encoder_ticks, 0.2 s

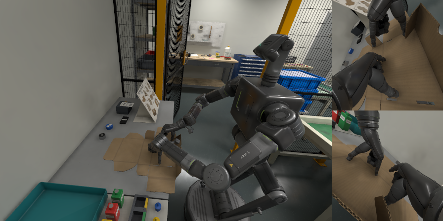R joints 40 35 -73 109 -6 -57 69, 481 -61 851, 37 11 -92, 89 25 39, 71, tips 14 -11 123, 15 106 123, 6 44 74, -10 40 66, -22 39 60. L joints 49 22 -59 74 70 -58 -34, 513 44 812, 0 1 -100, -35 94 1, 73, tips 15 13 122, 15 -107 123, 6 -43 75, -10 -41 66, -22 -39 60. Torso joints 340. Base. Camera 451 715 1523, 3 -87 -49, -100 -6 5
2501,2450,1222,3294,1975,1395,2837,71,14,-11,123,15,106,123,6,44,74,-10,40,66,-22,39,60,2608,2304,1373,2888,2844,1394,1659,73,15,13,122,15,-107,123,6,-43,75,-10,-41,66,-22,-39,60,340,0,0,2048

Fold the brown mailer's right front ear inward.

2509,2418,1211,3312,2038,1315,2807,71,16,-11,123,15,106,123,6,44,74,-10,40,66,-21,39,60,2596,2302,1373,2876,2853,1404,1634,58,12,7,123,19,-111,121,6,-43,74,-10,-41,66,-21,-39,60,340,0,0,2048
